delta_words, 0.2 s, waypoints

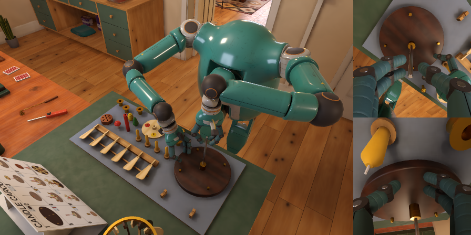R 30 801 601, 34 93 -14, 58 -8 81, 34, tips 0 -26 146, 12 25 147, -12 25 147. L 109 631 539, 0 100 0, -100 0 -6, 18, tips 0 18 145, 12 -17 147, -12 -17 147. Base. Camera 850, 0 69 72, 100 0 0

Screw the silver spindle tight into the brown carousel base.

R down 3 away 1 tipaway 1 open 2t500498501i500500500m500500500 L right 3 ccw 27t500500499i500500500m500500500 B500500500
